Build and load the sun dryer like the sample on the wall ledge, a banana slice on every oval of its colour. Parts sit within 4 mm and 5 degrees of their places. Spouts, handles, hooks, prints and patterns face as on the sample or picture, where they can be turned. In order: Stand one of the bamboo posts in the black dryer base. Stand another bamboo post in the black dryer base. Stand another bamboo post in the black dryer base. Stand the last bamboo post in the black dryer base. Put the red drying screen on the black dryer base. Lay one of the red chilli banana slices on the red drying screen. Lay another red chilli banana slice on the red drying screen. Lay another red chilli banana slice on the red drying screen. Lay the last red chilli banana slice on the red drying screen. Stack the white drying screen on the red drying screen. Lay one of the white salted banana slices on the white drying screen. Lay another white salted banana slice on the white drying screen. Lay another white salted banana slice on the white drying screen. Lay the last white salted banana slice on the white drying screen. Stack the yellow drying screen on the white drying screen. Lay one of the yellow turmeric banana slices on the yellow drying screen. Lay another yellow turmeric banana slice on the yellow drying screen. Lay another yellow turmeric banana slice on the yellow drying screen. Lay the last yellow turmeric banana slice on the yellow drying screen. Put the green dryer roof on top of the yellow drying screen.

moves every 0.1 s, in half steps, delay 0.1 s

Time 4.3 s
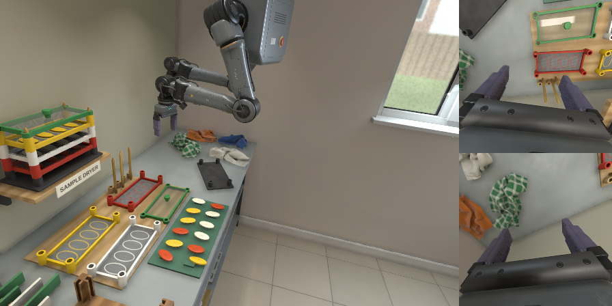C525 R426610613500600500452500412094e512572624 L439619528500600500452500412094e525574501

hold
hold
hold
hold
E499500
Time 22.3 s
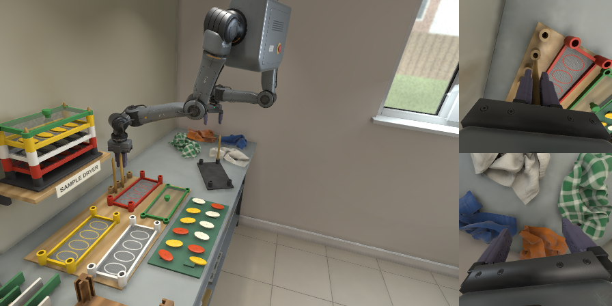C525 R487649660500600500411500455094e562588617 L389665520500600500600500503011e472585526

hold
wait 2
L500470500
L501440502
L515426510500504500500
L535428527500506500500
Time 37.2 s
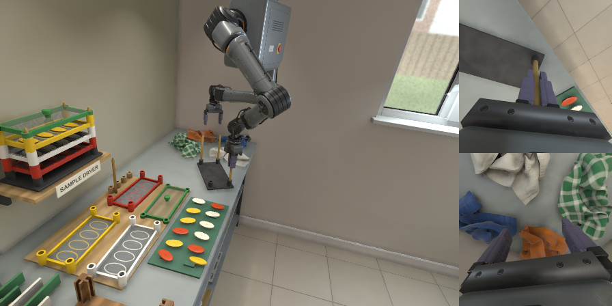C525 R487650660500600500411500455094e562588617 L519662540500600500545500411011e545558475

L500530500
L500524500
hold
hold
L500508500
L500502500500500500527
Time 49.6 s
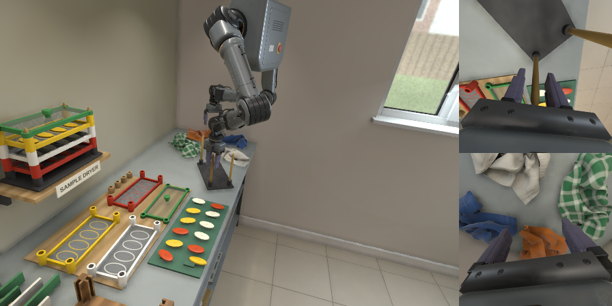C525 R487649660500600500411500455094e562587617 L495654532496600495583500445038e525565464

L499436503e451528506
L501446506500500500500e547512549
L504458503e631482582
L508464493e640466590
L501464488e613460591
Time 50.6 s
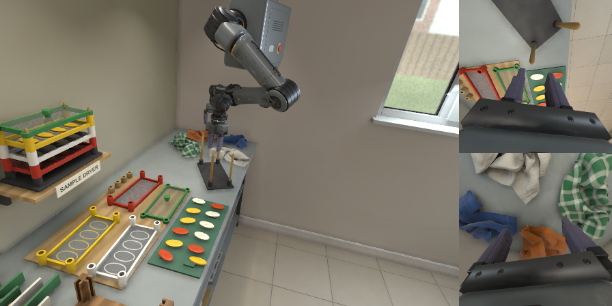C525 R487649660500600500411500455094e562587617 L497636524497600494585500447038e554548475

L482518462503492501500e475466429
L469520469503494501500e451480422
L447522481502494499500e459508458
L419526501502492499500e502544542
L406528524504490500500e523570601
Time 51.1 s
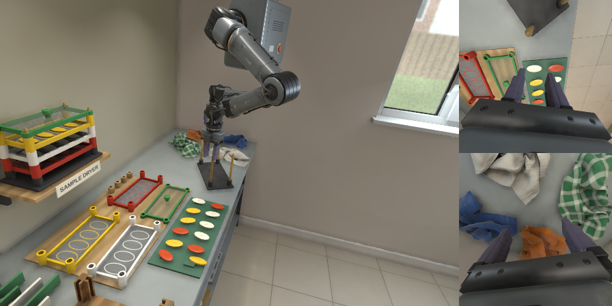C525 R487650659500600500411500455094e562587617 L487641515497600495588500453038e547548466

L407530530504490498500e505584611
L405528526502492499500e477586604
L403528527502492499500e457582592
L406528528502492499500e440576574
L405528526502492499500e429568559
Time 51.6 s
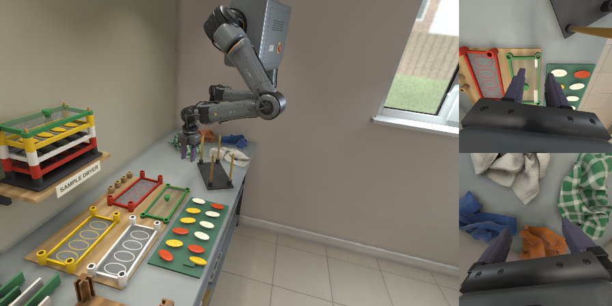C525 R487649660500600500411500455094e562587617 L461650523499600498592500461038e540571493

L405528526502490499500e423558551
L405528526503490501500e419550544
L411526525503492501500e423540539
L423524521502492499500e430532535
L443518517e446520527
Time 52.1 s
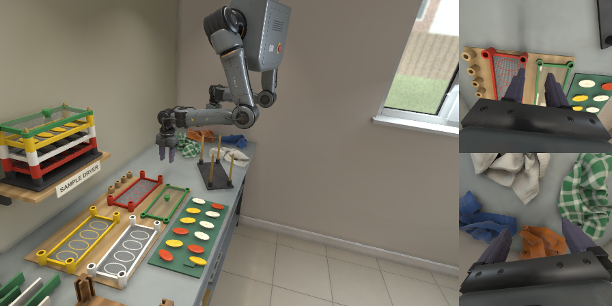C525 R487649660500600500411500455094e562587617 L434658530500600500595500470038e519584505

L461512512501496502500
L481506506
L494502501
hold
hold
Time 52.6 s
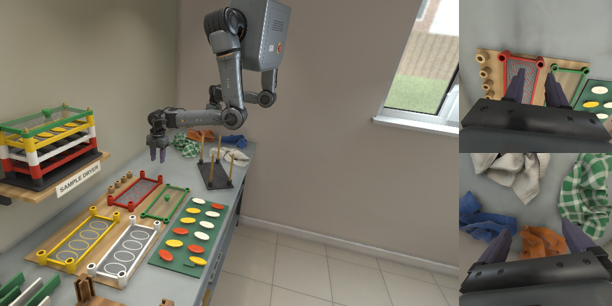C525 R487650660500600500411500455094e562587617 L428660532500600500596500472038e514585508

B499503500
B496513500
B491527500
B487540500
B485547500
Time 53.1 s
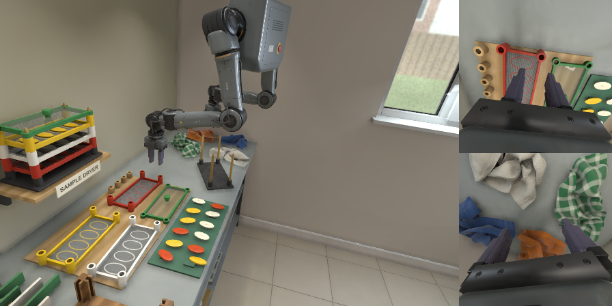C525 R485649649500600500411500455094e560587606 L427660521500600500596500472038e512585496

B486546500
B488537500
B492523500
hold
hold
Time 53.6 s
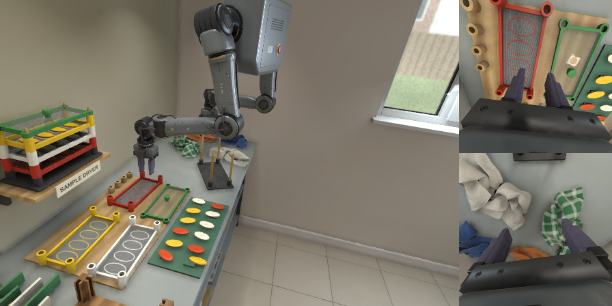C525 R481650631500600500411500455094e557587589 L423660503500600500596500472038e509585479

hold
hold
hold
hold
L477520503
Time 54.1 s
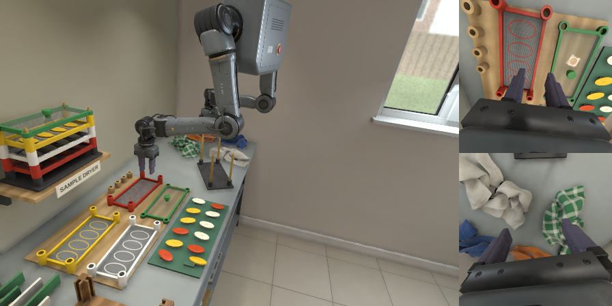C525 R482649632500600500411500455094e557587589 L423660504500600500596500472038e509585480

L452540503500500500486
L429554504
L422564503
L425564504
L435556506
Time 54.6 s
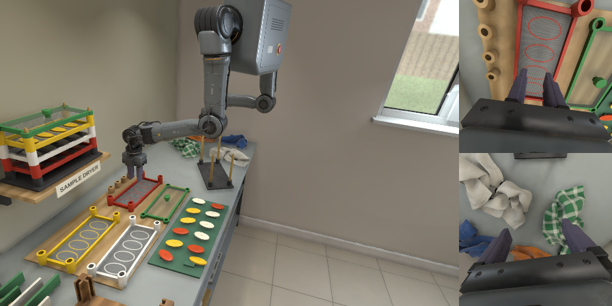C525 R482649632500600500411500455094e557587589 L406675505500600500596500472024e488588487

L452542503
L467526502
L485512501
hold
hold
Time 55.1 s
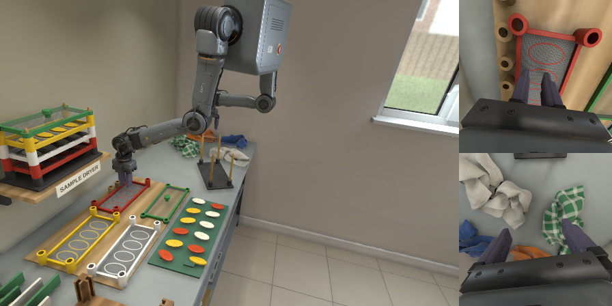C525 R482650632500600500411500455094e557587589 L398681506500600500596500472024e478588489

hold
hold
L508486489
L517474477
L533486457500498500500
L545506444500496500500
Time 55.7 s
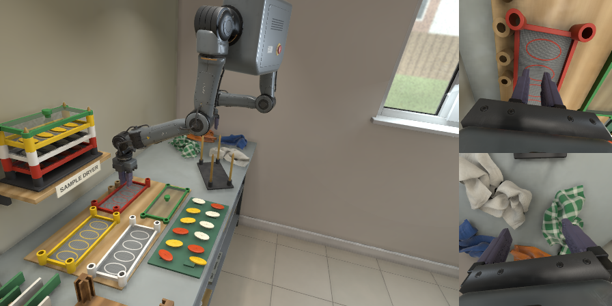C525 R481649632500600500411500455094e557587589 L402678501500600500596501472024e484588487

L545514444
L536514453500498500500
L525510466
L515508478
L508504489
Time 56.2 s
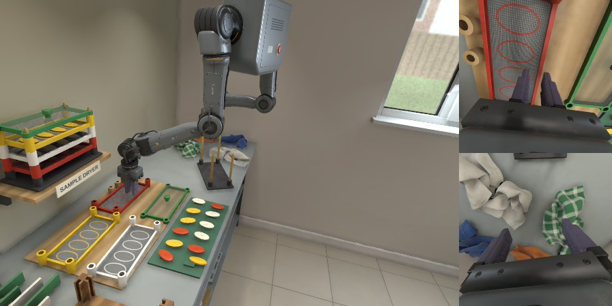C525 R482649632500600500411500455094e557587589 L410681490500600500597501474024e493588485

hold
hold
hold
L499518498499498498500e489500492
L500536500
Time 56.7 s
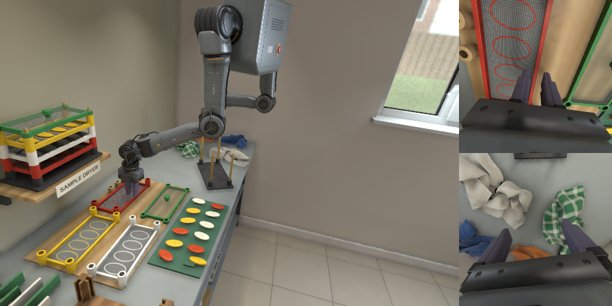C525 R482649632500600500411500455094e557587589 L411683489500600500597500475024e492588484

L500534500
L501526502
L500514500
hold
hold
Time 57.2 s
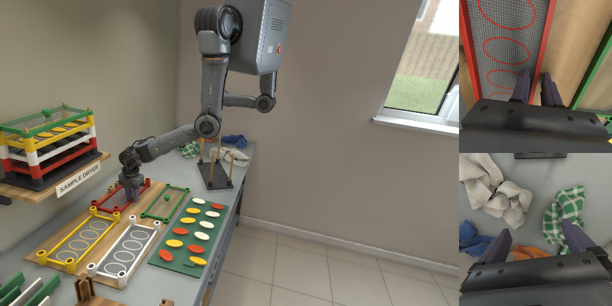C525 R482649632500600500411500455094e557587589 L411689489500600500597500475024e489588484

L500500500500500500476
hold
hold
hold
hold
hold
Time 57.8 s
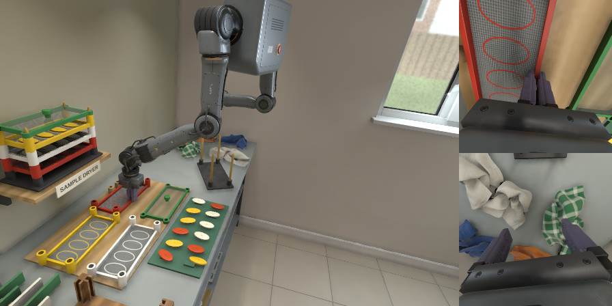C525 R482649632500600500411500455094e557587589 L411689489500600500597500475007e489588484

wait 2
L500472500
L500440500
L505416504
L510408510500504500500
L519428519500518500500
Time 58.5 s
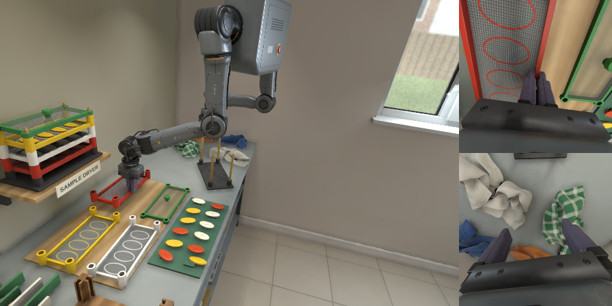C525 R482649632500600500411500455094e557587589 L412670490500600500596500472007e497588484

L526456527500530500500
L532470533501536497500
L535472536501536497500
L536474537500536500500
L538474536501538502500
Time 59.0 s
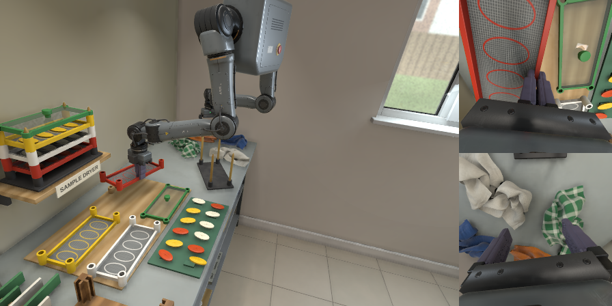C525 R482649632500600500411500455094e557587589 L421662499501600500583499444007e506586480

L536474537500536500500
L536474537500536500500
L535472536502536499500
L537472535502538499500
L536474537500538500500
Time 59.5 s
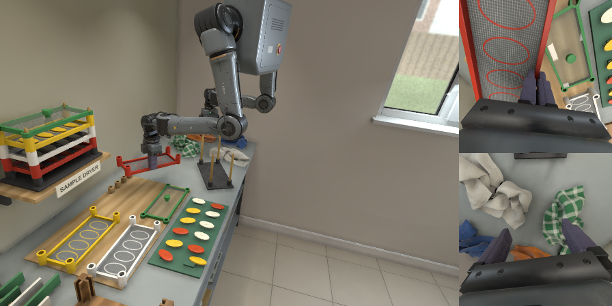C525 R482649632500600500411500455094e557587589 L431655509501600500558499418007e512584474

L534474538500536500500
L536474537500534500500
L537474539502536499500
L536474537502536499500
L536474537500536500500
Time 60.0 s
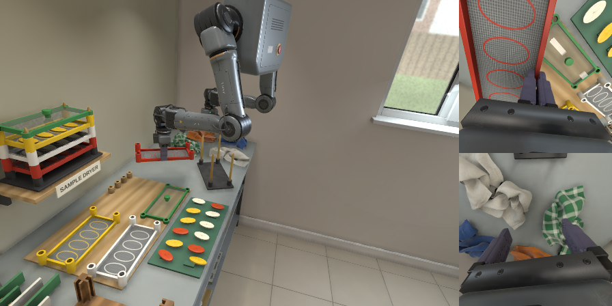C525 R482649632500600500411500455094e557587589 L442647520500600499523499403007e514582467

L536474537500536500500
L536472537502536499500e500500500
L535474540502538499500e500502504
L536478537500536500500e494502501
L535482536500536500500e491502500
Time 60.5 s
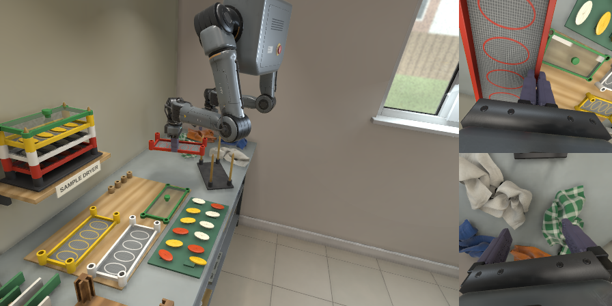C525 R482649632500600500411500455094e557587589 L451640530500600499491499400007e512582465

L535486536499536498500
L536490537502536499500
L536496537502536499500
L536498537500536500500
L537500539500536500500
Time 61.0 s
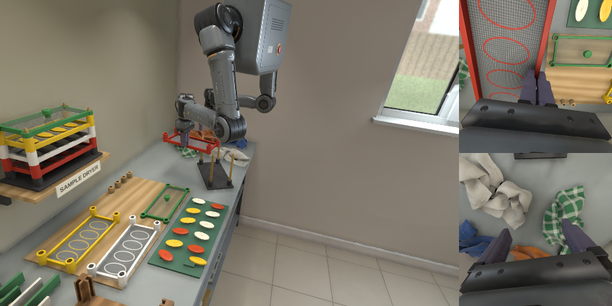C525 R482650632500600500411500455094e557587589 L461638540499600499457499410007e507583465

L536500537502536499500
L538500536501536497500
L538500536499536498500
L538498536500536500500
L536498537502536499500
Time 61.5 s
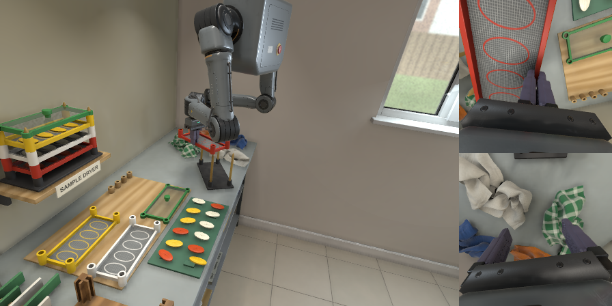C525 R482649632500600500411500455094e557587589 L473638551499600499426499433007e502585468

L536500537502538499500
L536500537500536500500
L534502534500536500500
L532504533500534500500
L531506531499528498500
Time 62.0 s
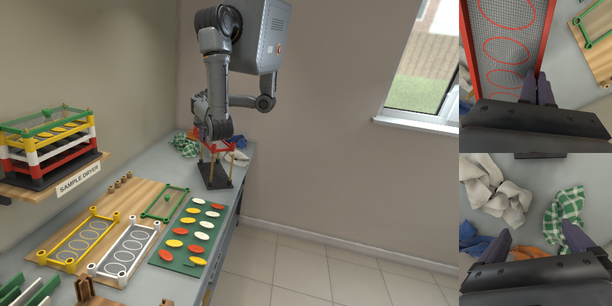C525 R482650632500600500411500455094e557587589 L482639561499600499408499461007e499587475

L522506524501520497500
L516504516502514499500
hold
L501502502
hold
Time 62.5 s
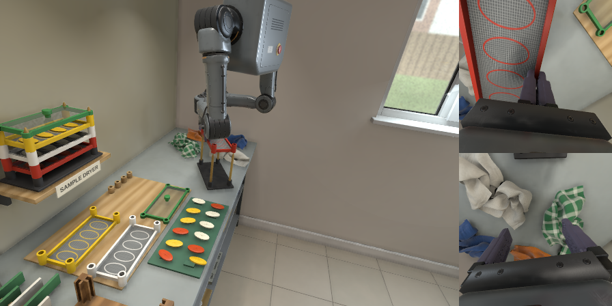C525 R482649632500600500411500455094e557587589 L485640564499600500405499470007e497587478

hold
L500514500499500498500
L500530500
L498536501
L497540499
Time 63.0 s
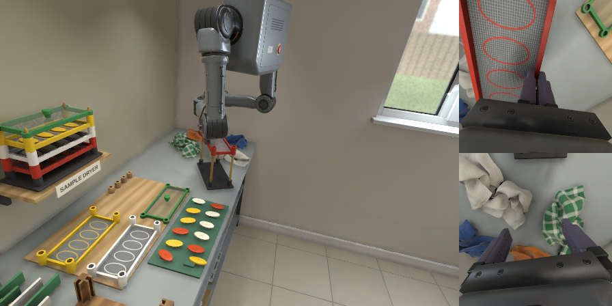C525 R482649632500600500411500455094e557587589 L485646564500600499405500470007e493588478

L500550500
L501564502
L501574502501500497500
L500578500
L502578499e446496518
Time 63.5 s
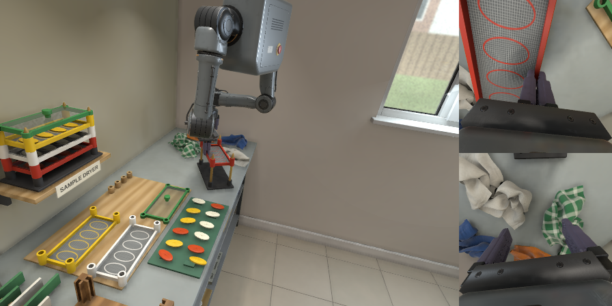C525 R482650632500600500411500455094e557587589 L485664564501600499405500469007e479588480

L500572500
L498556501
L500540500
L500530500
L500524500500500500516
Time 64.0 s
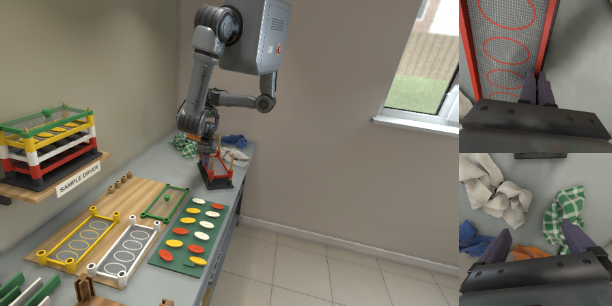C525 R482650632500600500411500455094e557587589 L485679564501600499405500469007e472587485

L500514500
hold
hold
L500500500500500500500
hold
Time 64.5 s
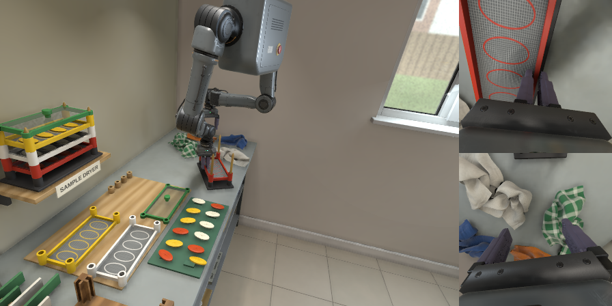C525 R482649632500600500411500455094e557587589 L484681564500600500405500470023e471587485

hold
hold
L502470499
L503440496
L506422481500492500500
L511412462500484500500
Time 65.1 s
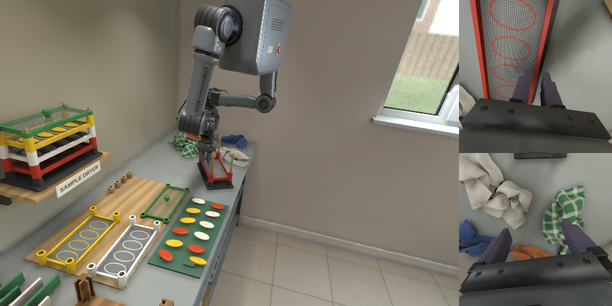C525 R482649632500600500411500455094e557587589 L485669562501600500405501467023e475587479

L516410446500480500500
L518414436498476501500
L518418433498474501500
L519422430500474500519
L521434425500472500500
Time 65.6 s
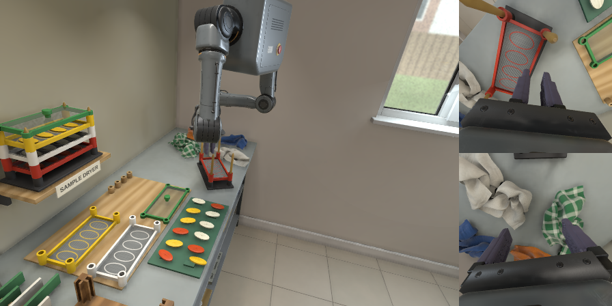C525 R482649632500600500411500455094e557587589 L490646545501600500415501448023e492584458

L524452419498468501500
L525474411498466501500
L527494411500466500500
L527516415500468500500
L523534424500472500500
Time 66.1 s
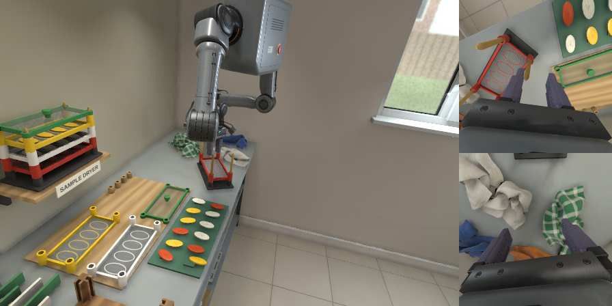C525 R482650632500600500411500455094e557587589 L497641522500600500435500424042e480572436

L518548440499478498500
L514556451499482498500
L516558457500482500500
L513568452500480500500
L517580443500480500500
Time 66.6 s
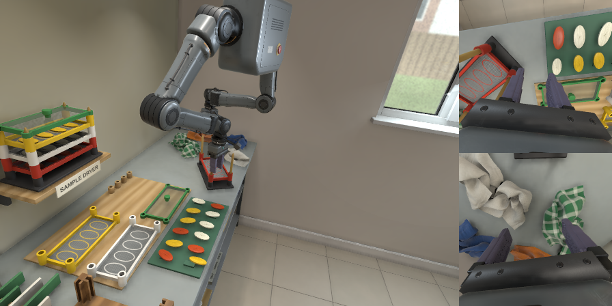C525 R481649632500600500411500455094e557587589 L501656508500600500452500413042e451566441

L520586437500478500500
L517584439500476500500
L516578446502478499500
L515570453502480499500
L510554467500488500500
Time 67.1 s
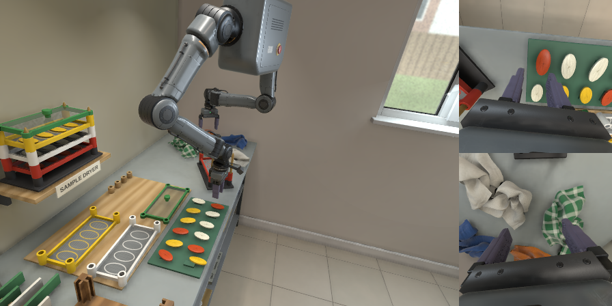C525 R482649632500600500411500455094e557587589 L505679492500600500471500404042e454569442

L504536482
L503518494
L502506499
hold
hold
L498512501499500498500
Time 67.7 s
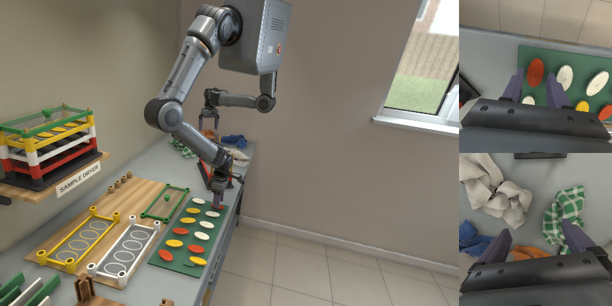C525 R482650632500600500411500455094e557587589 L506684490500600500472500404042e456570442

L498524501499500498488
L499524503e502508512
L501516502
L500508500
hold
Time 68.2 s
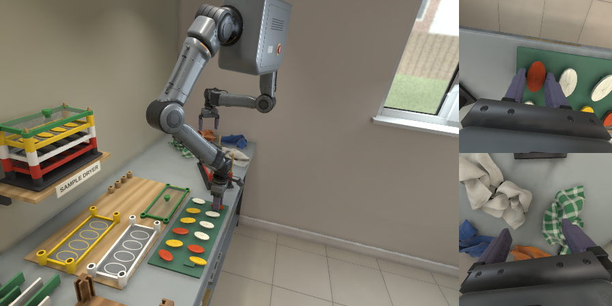C525 R482649632500600500411500455094e557587589 L506688490500600500472500404031e458572445

hold
L498474505500498500500
L497444515
L493424533500494500500
L492416548500490500500e482482487
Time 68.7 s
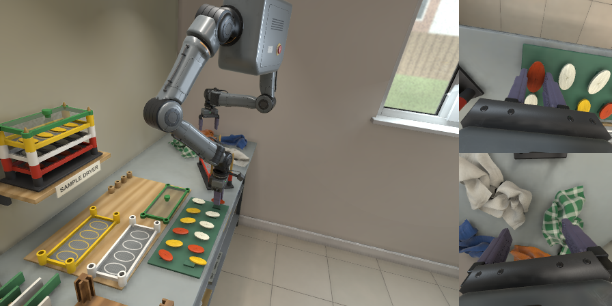C525 R482650632500600500411500455094e557587589 L505675495501600500476500403031e455569441

L491410555500490500500e485486492
L490410558500490500500e495492491
L493410558500490500500
L495412557500490500500
L492414561500488500500
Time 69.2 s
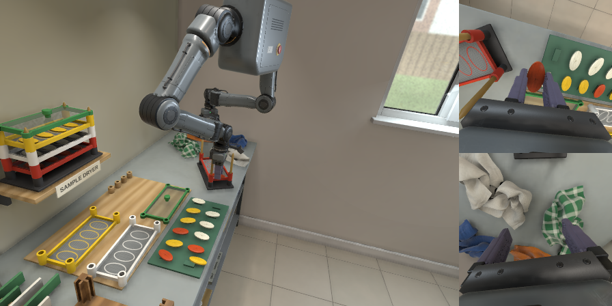C525 R482649632500600500411500455094e557587589 L503653509501600500484500401031e456567438

L492420566500488500500
L488442579500486500500
L485468594500484500500
L484488604498482501500
L482502605499482503500
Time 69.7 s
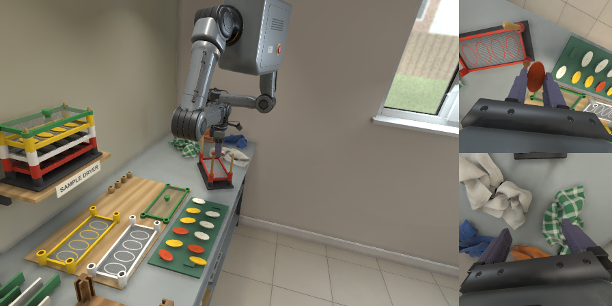C525 R482650632500600500411500455094e557587589 L500640532501600500499500400031e480577444

L484522600501482502500
L485542594500484500500
L488556586500486500500
L488564582503486501500
L488568579503486501500
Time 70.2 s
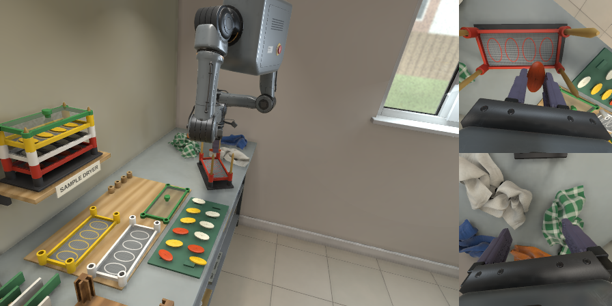C525 R482649632500600500411500455094e557587589 L496652558501600500514500401031e486587468

L490570578500484500500
L488568579500484500500
L487566577502486499500
L488562570503488501500
L492558557501490502500
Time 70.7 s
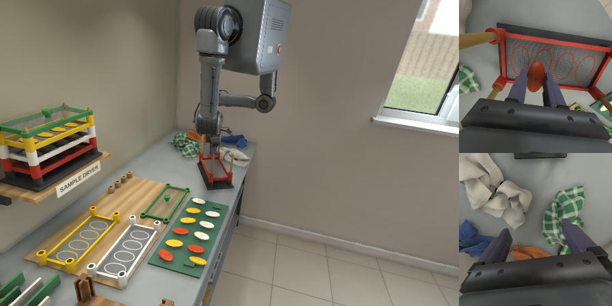C525 R482649632500600500411500455094e557587589 L493671579501600500528500404031e489588493

L494548535500494500500
L497534515
L498518501
hold
L500500500
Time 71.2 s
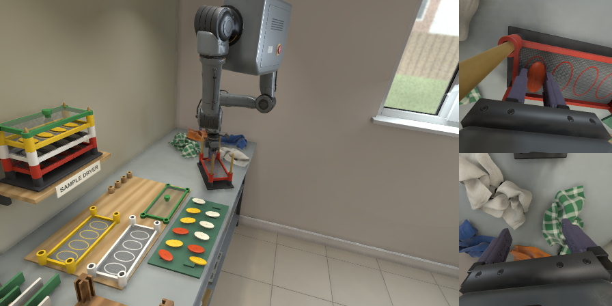C525 R482650632500600500411500455094e557587589 L492679584501600500530500405031e489587501

hold
hold
L501506502501500502500e490500503
L499514503
L498512501
L501506502500500500506
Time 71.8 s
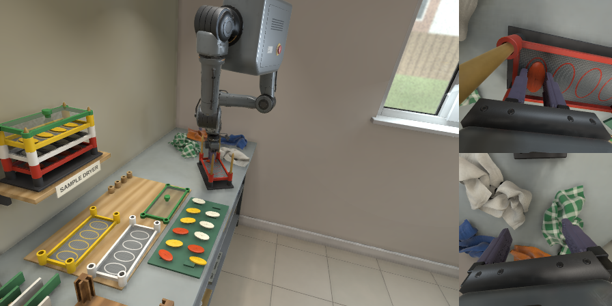C525 R482649632500600500411500455094e557587589 L492681584500600500530500405031e488586502

L500504500
hold
hold
hold
hold
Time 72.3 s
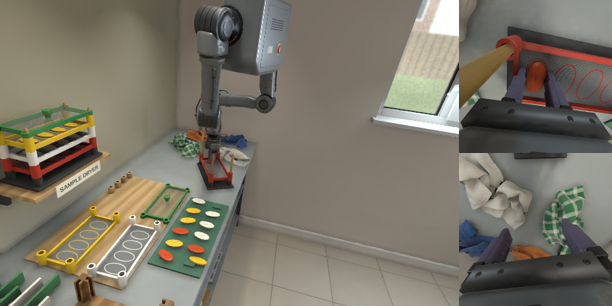C525 R482650632500600500411500455094e557587589 L492681584500600500530500405037e488586503

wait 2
L501472497
L500440496
L497416490
L493410479500502500500
L480440447500504500500
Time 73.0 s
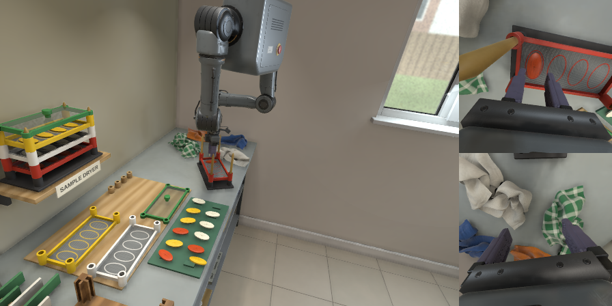C525 R482649632500600500411500455094e557587589 L491663581500600501529501404037e488588494

L470478416500506500500
L466502400498508501500
L468510399498510501500
L468512399500510500500
L468512399500508500505
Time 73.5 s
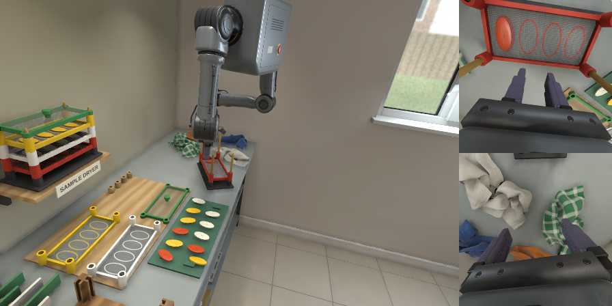C525 R482649632500600500411500455094e557587589 L483663556500600501522501402037e487587468

L471512400500508500500e508476414
L473512401500508500500e508472418
L476514397500508500500e512468421
L482514396500508500500e511462424
L487514396498508501500e507458425
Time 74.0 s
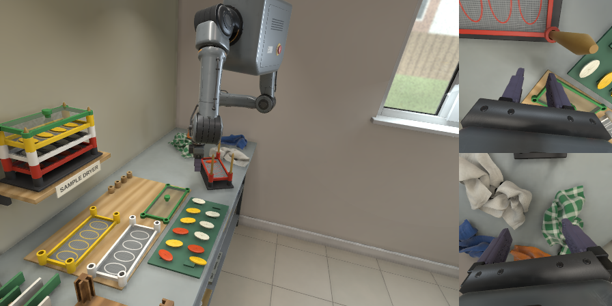C525 R482649632500600500411500455094e557587589 L476667528500600501514501401042e490578445

L488516395498506501500e502456428
L494518396500506500500e495454432
L497516397500508500500e488450436
L496518395500508500500e484448441
L494520396500508500500e479448445
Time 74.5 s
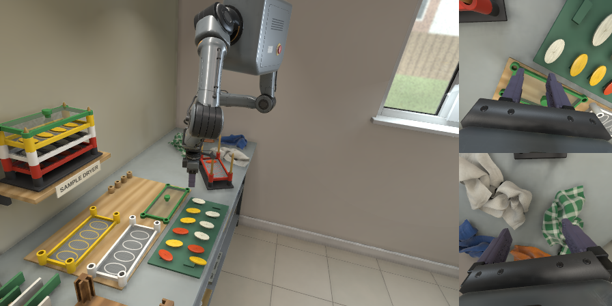C525 R482649632500600500411500455094e557587589 L474671499500600501507501400042e489565426

L496520395500508500500e478448451
L498518396500508500500e478448455
L498518396500508500500
L495520398500508500500
L496520395500508500500
